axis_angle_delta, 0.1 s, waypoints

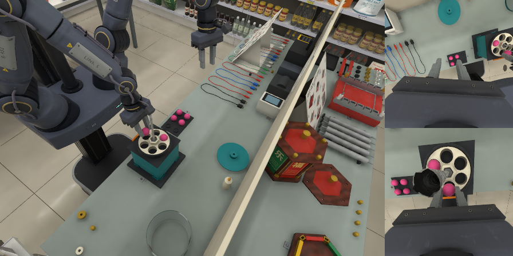R 382 2 207, 21 0 -98, 0 -100 0, 30. L 467 297 383, 19 -7 -98, -34 -94 0, 37. Base. Camera 760 -321 865, -28 53 -80, 84 54 7

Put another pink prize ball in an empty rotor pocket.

right position: 0.0 0.1 -1.9; rotation: 0.88 -0.48 0.03 0.1; gripper: 0.0
left position: 0.0 0.0 0.0; rotation: 0.17 -0.11 -0.98 0.3
